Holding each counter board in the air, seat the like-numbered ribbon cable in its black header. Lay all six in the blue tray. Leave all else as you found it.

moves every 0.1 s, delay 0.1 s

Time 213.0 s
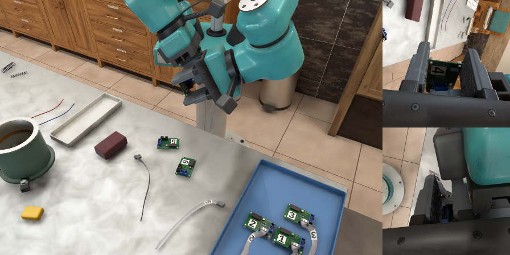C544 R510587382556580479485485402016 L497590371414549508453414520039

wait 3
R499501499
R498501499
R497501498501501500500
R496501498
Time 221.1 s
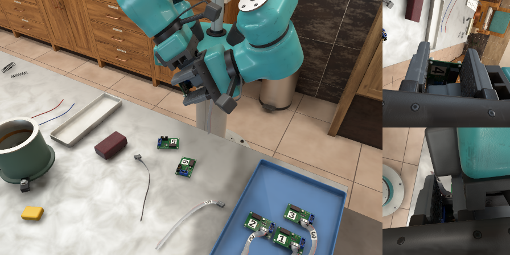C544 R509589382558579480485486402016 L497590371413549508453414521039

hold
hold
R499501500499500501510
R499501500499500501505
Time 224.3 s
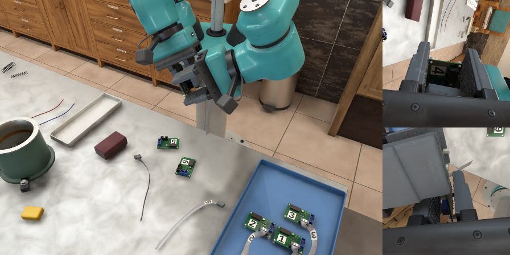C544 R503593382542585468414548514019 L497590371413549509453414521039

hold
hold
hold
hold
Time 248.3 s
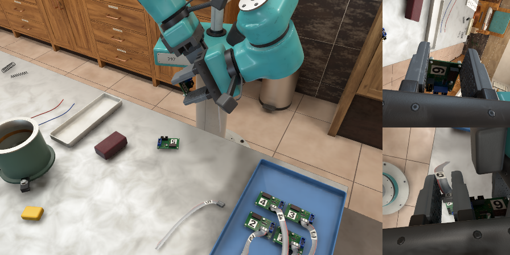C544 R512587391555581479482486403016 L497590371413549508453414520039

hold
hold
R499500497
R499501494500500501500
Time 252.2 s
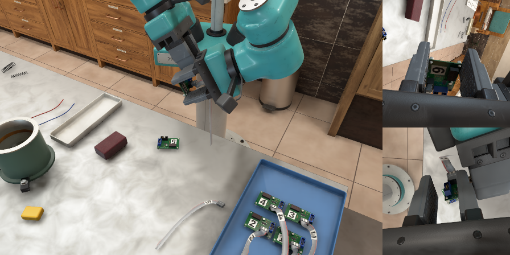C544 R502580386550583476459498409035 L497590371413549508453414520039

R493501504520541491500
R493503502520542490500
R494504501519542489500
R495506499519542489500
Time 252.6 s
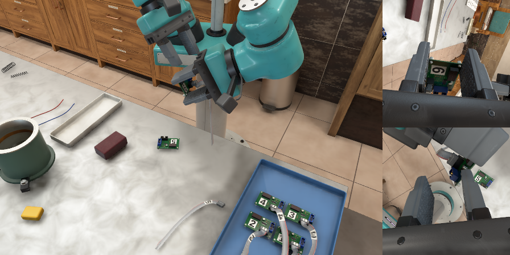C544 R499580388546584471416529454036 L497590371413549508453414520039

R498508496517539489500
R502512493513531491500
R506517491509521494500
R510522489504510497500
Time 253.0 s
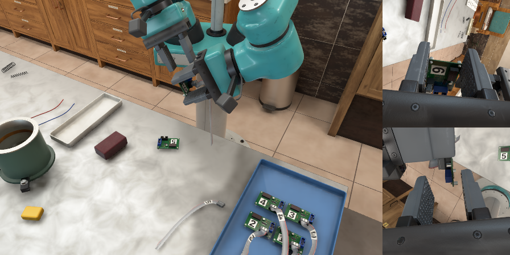C544 R499585386542585468412547510036 L497590371413549508453414520039

R511522490
R509517493
R505510497500500500471
R502504499
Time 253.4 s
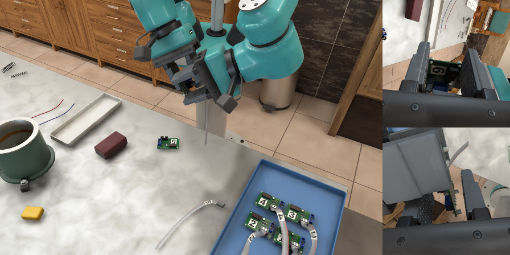C544 R503593382541585467413548515036 L497590371413549508453414520039

hold
hold
hold
hold
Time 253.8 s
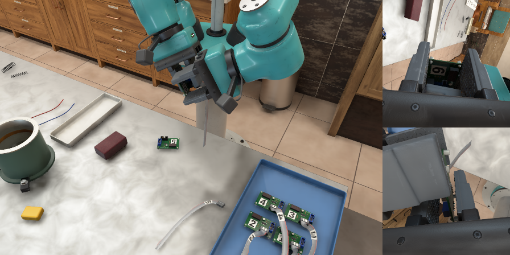C544 R503593382542585467414548514019 L497590371413549509453414520039

L500500500499499499500
hold
hold
hold
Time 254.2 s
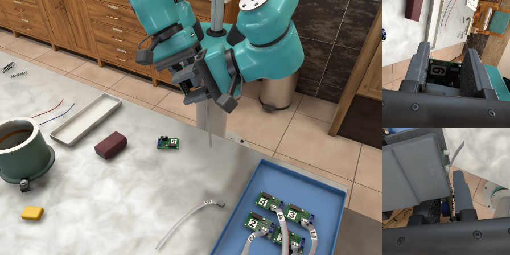C544 R503593382542585467414548514019 L497590371413549508453414520039

hold
hold
hold
hold
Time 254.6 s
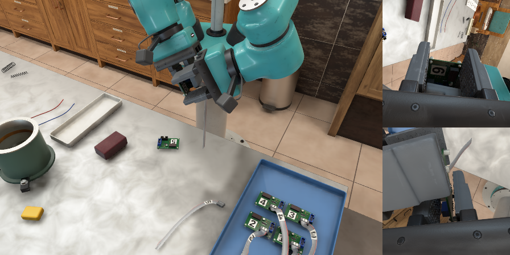C544 R503593382542585467414548514019 L497590371413549508453414520039

hold
hold
hold
hold
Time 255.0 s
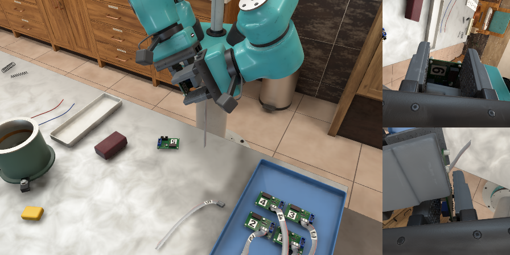C544 R503593382542585467414548514019 L497590371413549508453414520039

hold
hold
hold
hold
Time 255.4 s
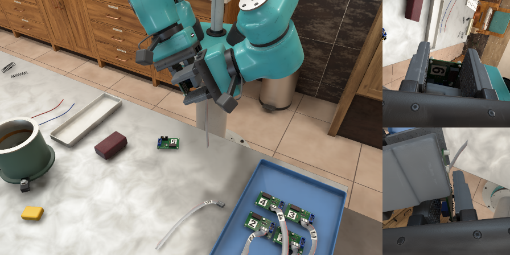C544 R503593382542585467414548514019 L497590371413549508453414520039

hold
hold
hold
hold
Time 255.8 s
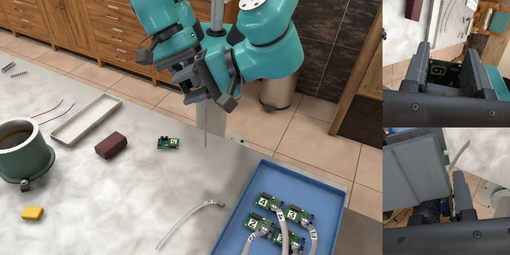C544 R503593382542585467414548514019 L497590371413549508453414520039

hold
hold
hold
hold
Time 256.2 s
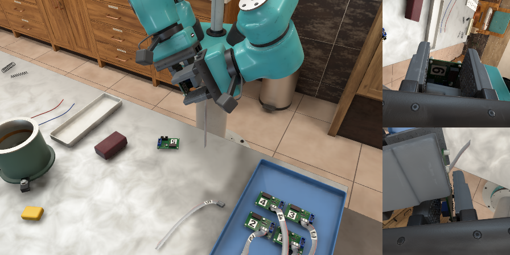C544 R503593382542585467414548514019 L497590371413549508453414520039

hold
hold
hold
hold
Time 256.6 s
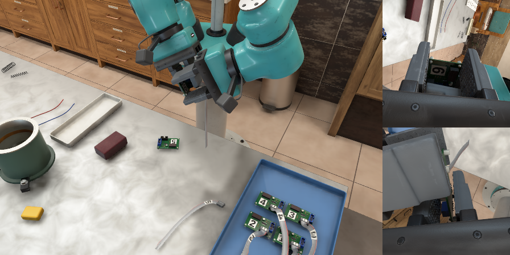C544 R503593382542585467414548514019 L497590371413549508453414520039

hold
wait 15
R500501500501501500500
R499501500501502500500
R499501500501503500500
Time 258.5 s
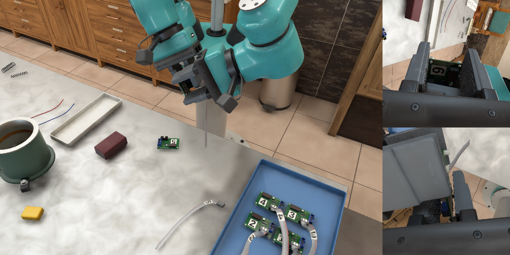C544 R503593382542585467414548515019 L497590371414550508453414520039

hold
R499501500501501500500
hold
hold
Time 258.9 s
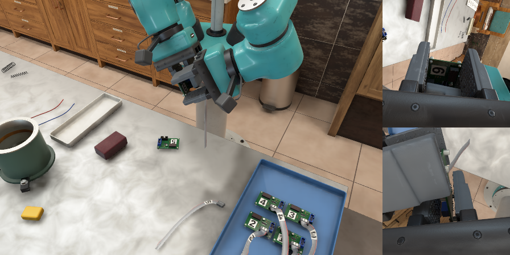C544 R503594382542585467414548516019 L497590371414550508453414521039

hold
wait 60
R499500500501501500515
hold
hold
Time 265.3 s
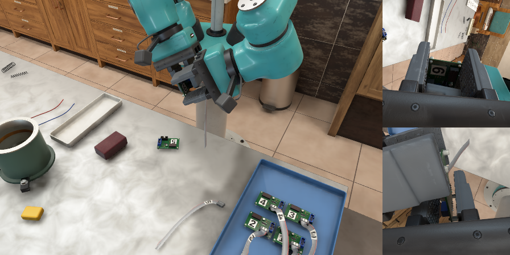C544 R503594382541585467414548517030 L497590371414550507452414521039

hold
R500499500
R498494502499499501500
R493486505
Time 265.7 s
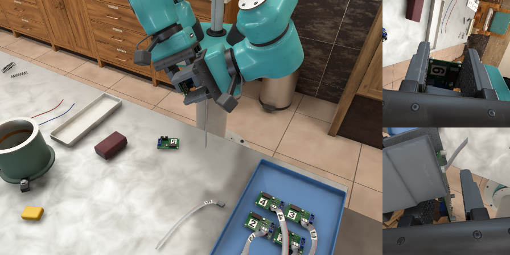C544 R503593382541585467414548517034 L497590371414550507452414521039

R483478510499499500500
R473475513500499500500 L501500498498501499500
R461480513500499500500 L505500494492504497500
R456488511 L512501487484508494500
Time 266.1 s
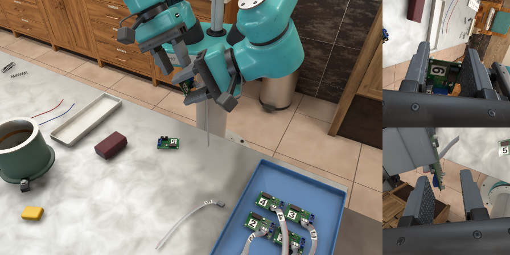C544 R491583387541585467414548515034 L498590370415552507451417526039

R463495508 L520502479473515489500
R477499505 L527504471465520485500
R489501502 L531506467462525482500
L533507464462529480500
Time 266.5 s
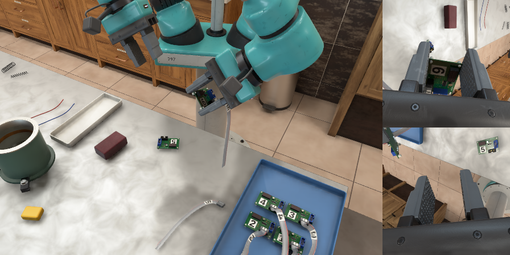C544 R480582390542585467414548515034 L509591358429570501453452574039

L533508465464531480500
R500500500 L533509465467533478500
L534509464469536476500
L533510465473537476500
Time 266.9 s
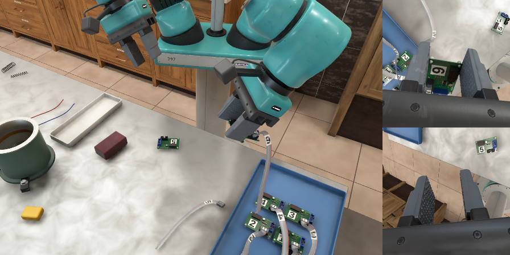C544 R480582390542585467414548515034 L524594343453588491494507600039

L531514468477536476500
L527520474482531479500
L520528484489522485500
L515535494495513490500
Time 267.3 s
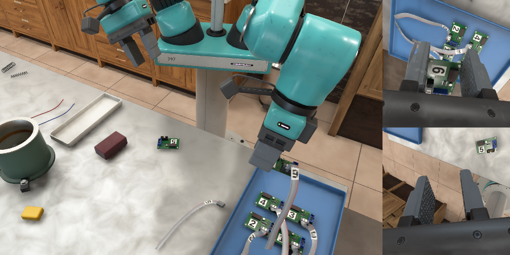C544 R480582390542585467414548515034 L536603332475595483543526586039

L514539505499506494500
L517538514503501496500
L522537521507500496500
L527536524509500495500
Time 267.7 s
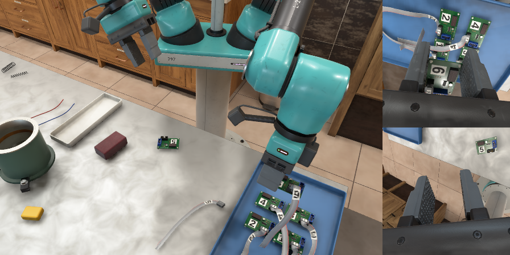C544 R480582390542585467414548515034 L543620337482598488550519585039

L530534524510500494500
L530534522510500494500
L529535519508500495500
R501501499499498501491 L526535516505500497500
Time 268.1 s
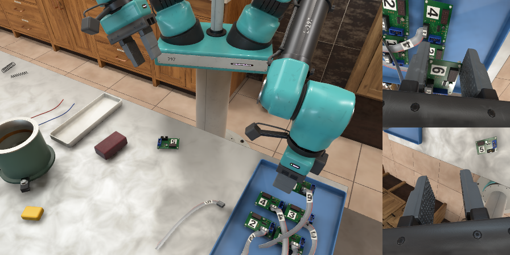C544 R480582390542585467414548515034 L556635347490599502551504586039

R504506495497493504500 L520531511
R509512489495485508500 L514527507501500499500
R516520482491475512500 L506519504
R522526476488467516500 L503513502
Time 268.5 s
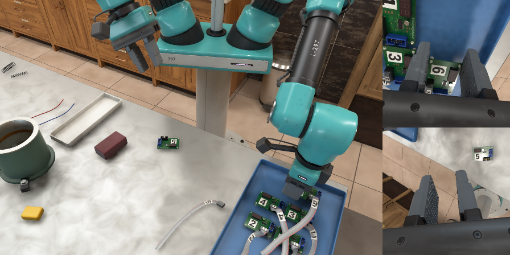C544 R484587385539587469408538491025 L563647351491600504551501586039

R525530474487461518500 L501508500
R525531472486459519500 L500505500500500500510
R524531473487459518500 L500502500500500500509
R525532473488458517500 L500500500
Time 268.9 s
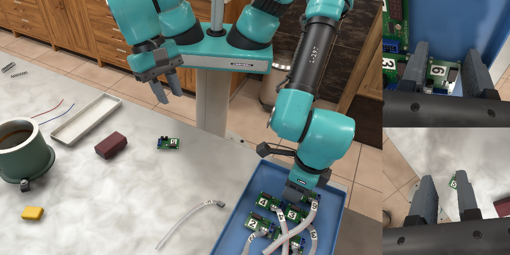C544 R495600373532591474426507433025 L563649351492600504551501586049

R525534472489456517500 L500495500
R525534473489456517500 L501489500
R524533474490457516500 L505479502
R523533474492456515500 L511471505
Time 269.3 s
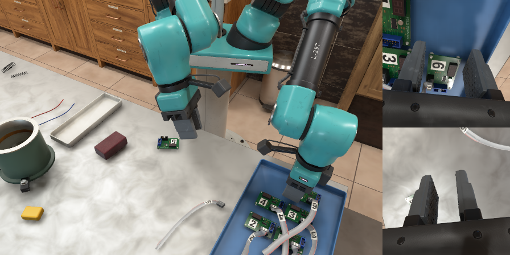C544 R505615361525594478486481403025 L564644351492600504551501586048

R523535474493456515500 L522468508
R522536475493457514500 L528472511
R522537477494459512500 L526480510
R519536479496466510500 L518489507
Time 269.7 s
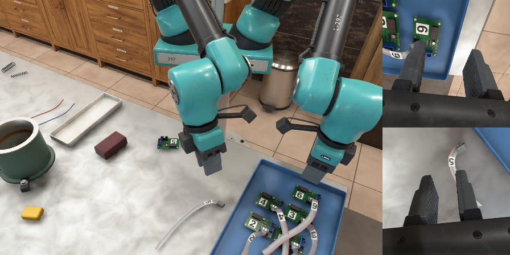C544 R515631351517597483552477418025 L574632355491600504551501586048

R515532483497478507500 L509496504
R511526488498488503500 L502499501
R507518492499495501500
R503510496
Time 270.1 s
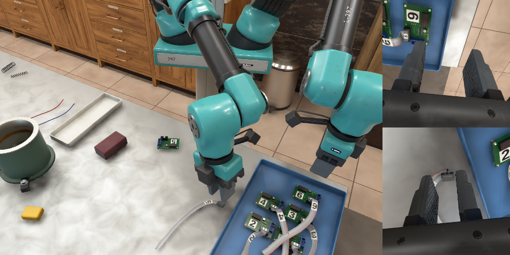C544 R520643345515598485571479433025 L577631356491600504551501586048

hold
L500500500
hold
hold
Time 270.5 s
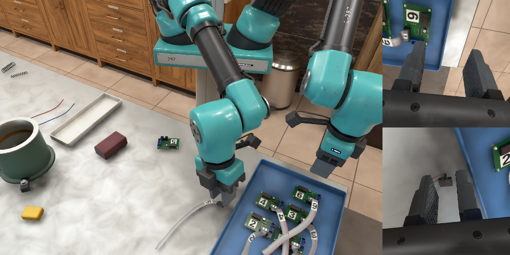C544 R520643345515598484570479432025 L577631356492600504551501586048

R502503502500500500497
R504506503
R505508504499500500500
R505510504
R503508502
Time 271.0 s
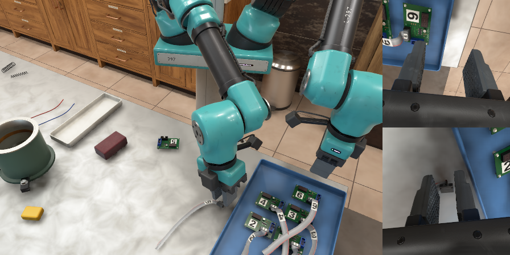C544 R522646346515598483571478433022 L577631356492600504551501586048

R502507500
hold
R500501500500500500485
hold
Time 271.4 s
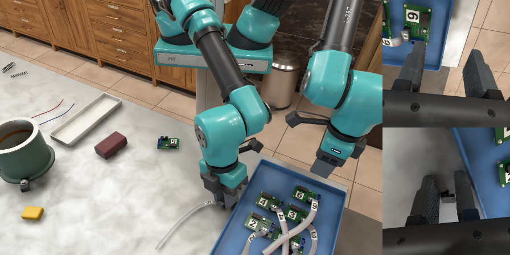C544 R523648346515598483570478433022 L577631356492600504551501586048

hold
hold
R500499500
R500496500
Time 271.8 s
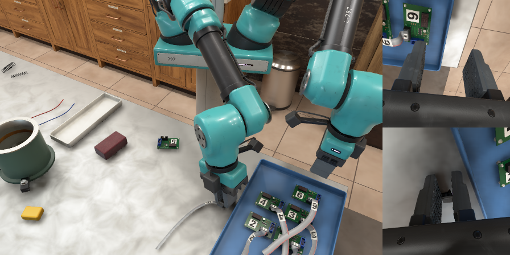C544 R523648346515598483570478433016 L577631356492600504551501586048

R499492500
R498481502
R495469505500501500500 L499499500500500500506
R489459509501503498500 L495494502500503500500
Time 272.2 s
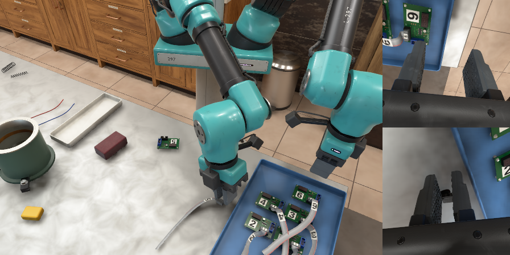C544 R522642347515598483570478432016 L577631356491600504551501586048

R483455514502505496500 L490489505499508500500
R477454520502509493500 L479485509498517500500
R473458524503512491500 L469484513497527500500
R467461527504514490500 L460487517497537500500
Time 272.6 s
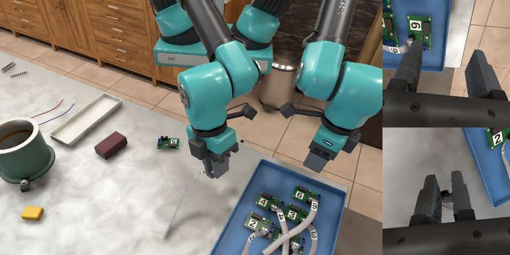C544 R514623354520596483561474425016 L570626359492600503566503575054

R465465530505514489500 L457494519497543500500
R464467531506514489500 L455498519497545500500
R463470532506514490500 L456500519497544500500
R462473533507513490500 L455504519497544500500
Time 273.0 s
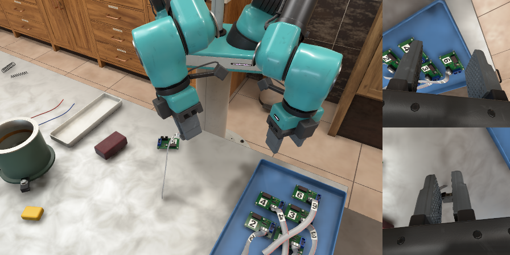C544 R499608367532593484539472412016 L551623367495600503598505520054

R460473533507513489500 L454505519497545500500
R461476533507513489500 L456507518498545500500
R460476534508513490500 L456508519498545500500
R460478534509513490500 L457511519498544500500
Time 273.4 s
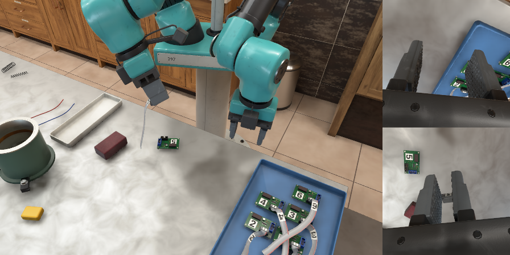C544 R481596382544589485515477404016 L530626375497600502587504452054

R459480534508513490500 L457511519498545500500
R460482533508512490500 L457514518498545499500
R464483530508510491500 L457516518499544499500
R473488523507507493500 L459519517499539499500
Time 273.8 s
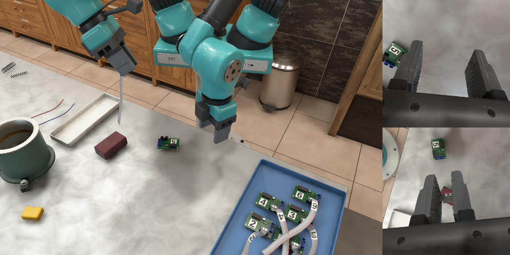C544 R464587397554583486494488401016 L511632384499600501537501407054

R482493515505505495500 L464521515499532500500
R491497507 L471522512500521500500
L480520508500509500500
L489515505500503500500
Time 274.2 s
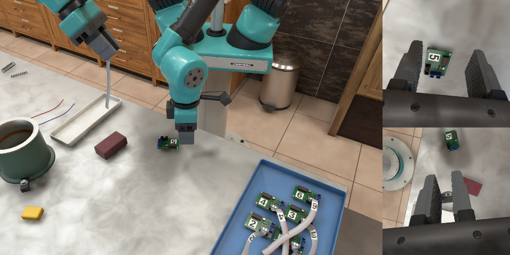C544 R458584402558580487487494401016 L497641390500600500497500400054

L495509502
L498503500
hold
hold
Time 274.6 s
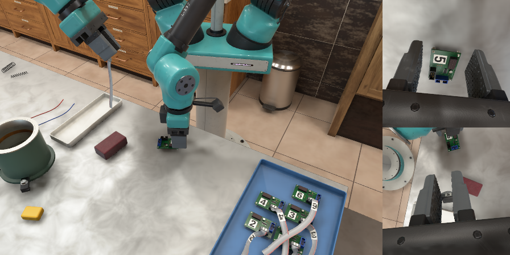C544 R458584402558581487487494401016 L495644391500600500495500400054

hold
hold
hold
hold
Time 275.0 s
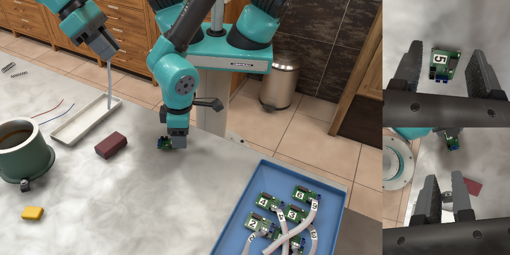C544 R458584402558581487487494401016 L495644391500600500495500400054

hold
hold
hold
hold
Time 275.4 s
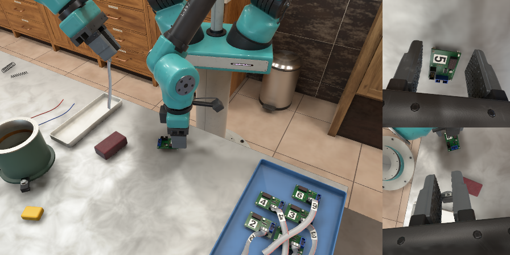C544 R458584402558581487487494401016 L495644391500600500495500400054

hold
L500504500500500500496
L499508500
L499511499
L499512499
